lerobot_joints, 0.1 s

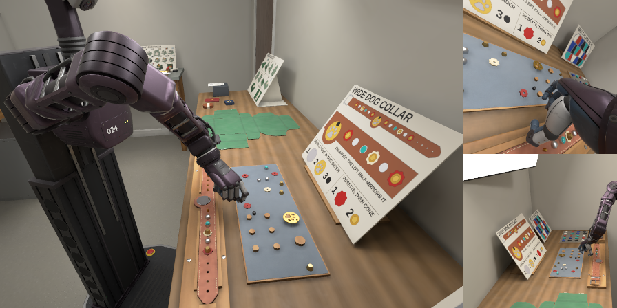R joints 113 15 -137 117 56 -65 132, 480 -59 923, -1 0 -100, 94 -33 0, 27, tips 13 12 91, 13 67 91, 5 36 62, -8 34 55, -18 33 48. Torso joints 675. Camera 642 -545 1339, -26 84 -48, 96 28 -4
{"j1.pos": 112.9, "j2.pos": 15.1, "j3.pos": -136.8, "j4.pos": 117.2, "j5.pos": 56.5, "j6.pos": -65.2, "j7.pos": 132.5, "grip.pos": 33, "thumb_x.pos": 12.7, "thumb_y.pos": 12.2, "thumb_z.pos": 90.5, "index_x.pos": 13.1, "index_y.pos": 66.9, "index_z.pos": 91.1, "middle_x.pos": 5.2, "middle_y.pos": 36.5, "middle_z.pos": 62.1, "ring_x.pos": -8.2, "ring_y.pos": 33.8, "ring_z.pos": 55.1, "little_x.pos": -18.4, "little_y.pos": 33.3, "little_z.pos": 48.2, "t1.pos": 674.9}

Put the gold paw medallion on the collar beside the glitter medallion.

{"j1.pos": 109.7, "j2.pos": 20.3, "j3.pos": -134.0, "j4.pos": 110.9, "j5.pos": 52.0, "j6.pos": -59.1, "j7.pos": 117.0, "grip.pos": 33, "thumb_x.pos": 12.8, "thumb_y.pos": 12.4, "thumb_z.pos": 90.5, "index_x.pos": 13.2, "index_y.pos": 67.0, "index_z.pos": 91.0, "middle_x.pos": 5.2, "middle_y.pos": 36.6, "middle_z.pos": 61.6, "ring_x.pos": -8.3, "ring_y.pos": 33.8, "ring_z.pos": 55.3, "little_x.pos": -17.9, "little_y.pos": 32.9, "little_z.pos": 49.4, "t1.pos": 673.8}
